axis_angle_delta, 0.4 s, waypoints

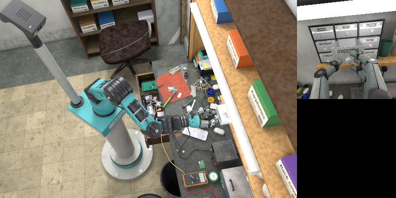R 183 -640 74, 71 -70 0, -70 -71 -2, 25, tips 0 -17 122, 19 14 122, 0 23 124, -19 14 122. Camera -358 -799 1135, 36 38 -85, 59 -80 -10

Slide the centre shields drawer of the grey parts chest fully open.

position: -3.0 3.0 0.8; rotation: 0.69 0.72 0.00 8.3; gripper: 5.9; thumb: 0.0 -2.0 0.0; index: 0.0 2.2 0.1; middle: 0.0 1.6 0.0; ring: 0.0 2.2 0.1
